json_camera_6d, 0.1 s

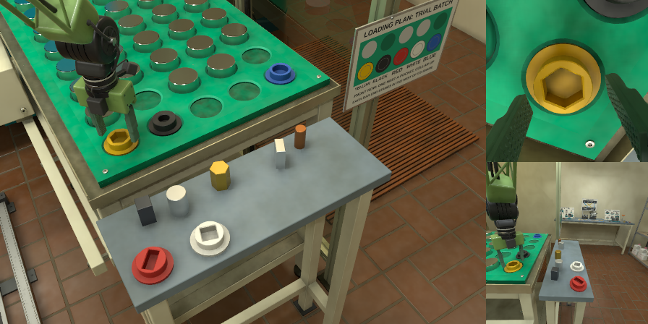R -277 -62 1028, 4 69 72, 96 19 -23, 71. Base. Camera 755, -4 -69 -72
{"arm": {"position": [-0.277, -0.062, 1.028], "rotation": [0.292, -0.700, 0.652, 0.956, 0.186, -0.228], "gripper": 0.071}, "base": [0.000, 0.000, 0.000]}

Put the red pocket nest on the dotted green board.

{"arm": {"position": [-0.264, -0.043, 0.992], "rotation": [0.293, -0.698, 0.654, 0.956, 0.188, -0.227], "gripper": 0.071}, "base": [0.000, 0.000, 0.000]}
